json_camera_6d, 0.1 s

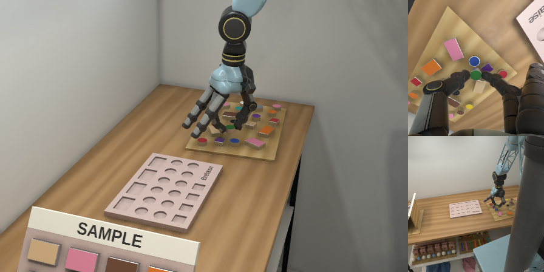R 71 -34 1451, -3 89 46, -91 17 -38, 24, tips 0 -25 176, 30 116 165, 0 22 178, -30 116 165. Camera 694, 3 -89 -46
{"arm": {"position": [0.071, -0.034, 1.451], "rotation": [0.413, 0.426, -0.805, -0.910, 0.168, -0.378], "gripper": 0.024, "thumb": [0.000, -0.025, 0.176], "index": [0.030, 0.116, 0.165], "middle": [0.000, 0.022, 0.178], "ring": [-0.030, 0.116, 0.165]}}

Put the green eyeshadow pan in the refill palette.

{"arm": {"position": [0.025, -0.011, 1.404], "rotation": [0.405, 0.428, -0.808, -0.914, 0.165, -0.371], "gripper": 0.009, "thumb": [0.000, -0.021, 0.174], "index": [0.030, 0.116, 0.165], "middle": [0.000, 0.015, 0.176], "ring": [-0.030, 0.116, 0.165]}}
